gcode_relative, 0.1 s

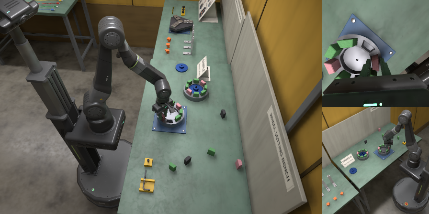R 418 57 935, 0 0 -100, -69 -72 0, 27. Base. Camera 508 -704 1949, -8 63 -77, 99 13 0

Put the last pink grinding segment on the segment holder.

G91 G1 X0.0 Y0.0 Z0.0 A0.0 B0.0 C0.0 S40.0
